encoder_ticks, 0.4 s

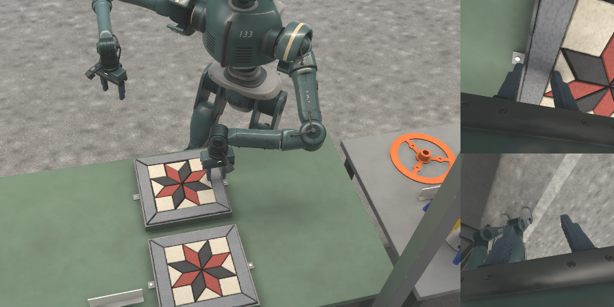R joints 101 86 -111 126 -94 82 -134, 331 -360 152, 0 1 -100, -10 -99 -1, 70. L joints 63 36 -82 104 -114 87 109, 419 127 53, 1 0 -100, 67 -75 0, 44. Torso joints 427. Base. Camera 1519 650 1584, -60 -26 -76, -46 89 6
3203,3025,788,3478,975,2981,520,70,2762,2457,1113,3232,754,3039,3288,44,427,0,0,2048

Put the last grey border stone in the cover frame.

3203,3025,789,3479,975,2981,521,70,2786,2495,1137,3283,788,3071,3291,61,427,0,0,2048
